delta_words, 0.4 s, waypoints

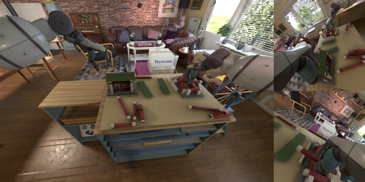R 399 430 600, -1 100 0, -3 0 100, 15, tips 22 41 153, 30 76 154, 6 75 154. L -214 276 527, 0 100 0, -81 0 -59, 31, tips 21 -32 153, 30 -83 155, 6 -83 155. Base. Head -6 42. Camera 1416, 0 67 74, 100 0 0

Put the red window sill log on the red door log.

R right 30 down 3 away 20 cw 30 close 15t501515495i500490497m500494498 L right 0 open 1t500501500i500500500m500500500 B500500500
